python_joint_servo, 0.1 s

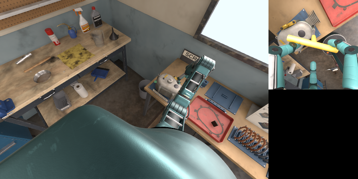R joints -10 41 81 10 -82 167, 627 115 282, 0 0 -100, -90 -43 0, 79, tips 0 -45 152, 44 26 153, -41 24 153. Torso joints 829. Base. Camera 77 50 889, 36 37 -86, 72 -69 0
arm.servo_j([-0.170, 0.707, 1.410, 0.178, -1.438, 2.908])
arm.gripper.move(0.079)
arm.move_thumb(0.000, -0.045, 0.152)
arm.move_index(0.044, 0.026, 0.153)
arm.move_middle(-0.041, 0.024, 0.153)
torso.move(0.829)
base.move(0.000, 0.000, 0.000)

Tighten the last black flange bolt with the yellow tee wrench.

arm.servo_j([-0.172, 0.707, 1.415, 0.161, -1.438, 2.931])
arm.gripper.move(0.076)
arm.move_thumb(0.000, -0.050, 0.153)
arm.move_index(0.037, 0.021, 0.152)
base.move(0.000, 0.000, -0.001)
